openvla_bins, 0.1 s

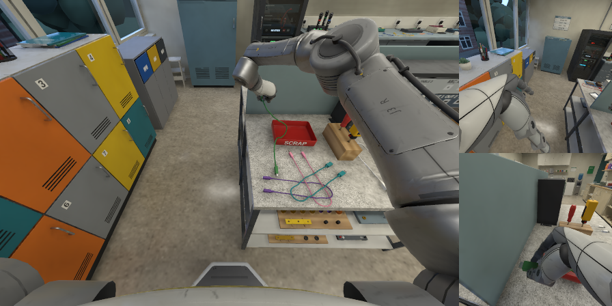R 170 -274 765, 2 16 99, 100 4 -3, 7, tips 15 32 135, 18 61 135, 7 49 68, -11 47 60. L -420 -183 220, 55 28 79, 50 64 -58, 74, tips 9 10 133, 17 -112 134, 6 -47 80, -11 -43 72. Base. Head 0 48. Camera 1410, 0 -67 -74

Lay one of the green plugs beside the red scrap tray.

127 140 146 128 128 128 0 128 128 128 128 128 128 128 128 128 128 128 128 128 128 128 128 128 128 181 128 128 128 128 128 128 128 128 128 128 128 128 128 128 128 128 128
